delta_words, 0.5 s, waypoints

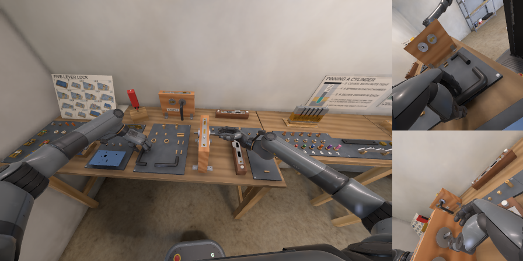R 130 492 465, -100 3 6, 6 26 96, 39, tips 17 19 123, 26 74 124, 6 74 124, -13 40 67. L -302 596 434, 1 100 0, -100 1 7, 35, tips 17 -21 124, 26 -72 125, 6 -72 124, -13 -40 67. Base. Camera 613, 0 71 70, 100 0 0

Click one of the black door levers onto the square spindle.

R right 0 close 1t500500500i500501500m500500500r500500500 L down 1 tipaway 0 close 10t500494499i500505500m500504500r500500500 B500500500
